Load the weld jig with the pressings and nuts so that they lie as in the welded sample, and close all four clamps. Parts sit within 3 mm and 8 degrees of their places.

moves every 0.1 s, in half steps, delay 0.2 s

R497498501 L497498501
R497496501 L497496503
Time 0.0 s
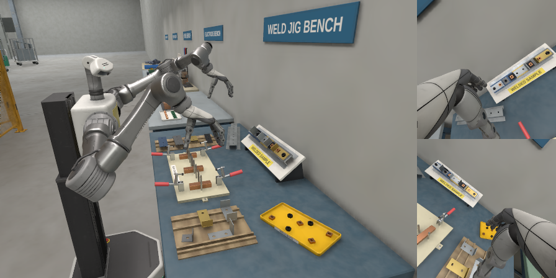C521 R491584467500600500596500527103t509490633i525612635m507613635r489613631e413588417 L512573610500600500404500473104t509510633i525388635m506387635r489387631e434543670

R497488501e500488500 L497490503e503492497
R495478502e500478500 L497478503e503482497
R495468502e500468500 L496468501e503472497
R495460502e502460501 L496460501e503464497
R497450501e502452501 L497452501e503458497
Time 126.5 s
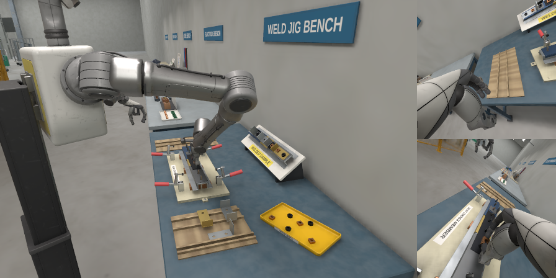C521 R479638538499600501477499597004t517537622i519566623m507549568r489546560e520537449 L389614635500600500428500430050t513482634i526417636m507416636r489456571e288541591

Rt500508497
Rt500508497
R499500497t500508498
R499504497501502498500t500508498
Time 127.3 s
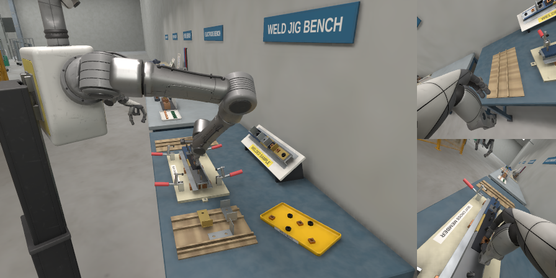C521 R480639538501600501477500597004t517537622i519566623m507549568r489546560e520538449 L389614635500600500428500430050t513482634i526417636m507416636r489456571e288541591

R499510497t500508497
R499510497t500508497
R501510498t500508498
R501508498t500508498
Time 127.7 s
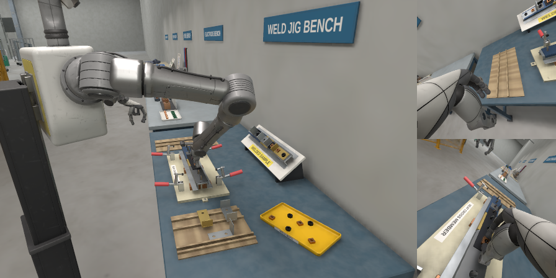C521 R480641538500600500478500598004t517536622i519566623m507549568r489546560e519540450 L389614635500600500428500430050t513482634i526417636m507416636r489456571e288541591

Rt500508498
Rt500509497
Rt500509497
Rt500509497i501493498
Rt500505499i501496499
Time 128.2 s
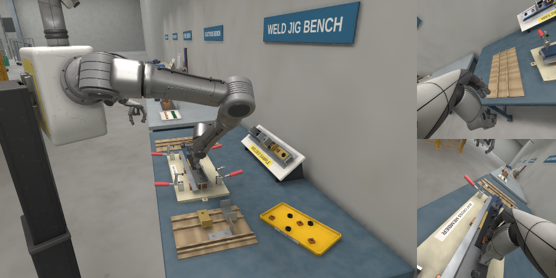C521 R480643538501600500478500598004t517536622i519565623m507549568r489546560e519541450 L389614635500600500428500430050t513482634i526417636m507416636r489456571e288541591

Rt500501500i500499500
Rt500499500i500500499
Ri500501500
Rt500499500
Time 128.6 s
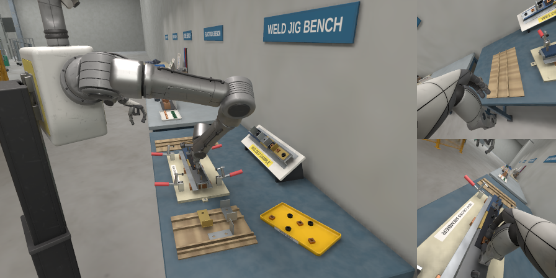C521 R480643538501600500478500598005t517536622i519566623m507549568r489546560e519541450 L389614635500600500428500430050t513482634i526417636m507416636r489456571e288541591

Ri500501500
Rt499496500i499504500
Ri499505499
Ri500503500
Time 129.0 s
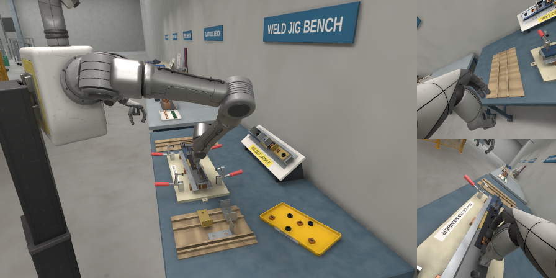C521 R480643538501600500478500598007t517534622i519567623m507549568r489546560e519541450 L389614636500600500428500430050t513482634i526417636m507416636r489456571e288541591

Rm500499502r500499502
R499490496t500499500m500499505r500498505
R499470496m500499505
R510450491500508500500m500499506r500499505
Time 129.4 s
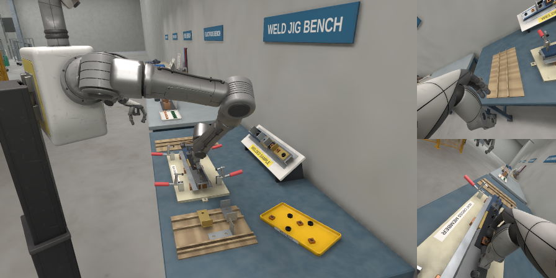C521 R480643538501600500478500598013t516531622i518571623m507549568r489546561e519541450 L389614636500600500428500430050t513482634i526417636m507416636r489456571e288541591

R530436475500524500500m500499506r500499505
R549438458500540500500m500500505r500499505
R563458444500550500500i499501501m500500504e513482424
R571480439500556500500e507500422
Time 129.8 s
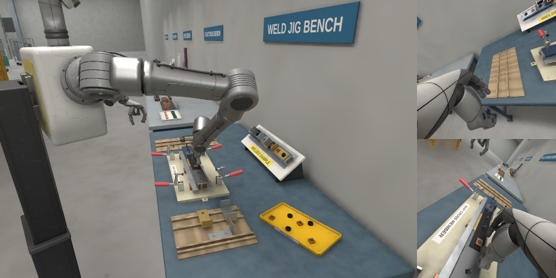C521 R483634536501600500486500599012t516530622i518571623m507547576r489544568e521534446 L389614636500600500428500430050t513482634i526417636m507416636r489456571e288541591

R576494436500558500500r500500501e502508430
R576500438500558500500m500500501e498514435
R574506437501560498500e497512444
R574510437501560498500e494516451
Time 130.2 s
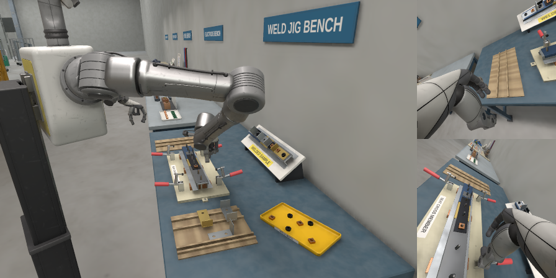C521 R497628524500600500524500597013t516530622i518572624m507547579r489543571e523533430 L389613635500600500428500430050t513482634i526417636m507416636r489456571e288541591

R574514437500558500500e493516459
R576516436498558499500e494514464
R576516438499560497500e494514475
R576518438499560497500e494516476
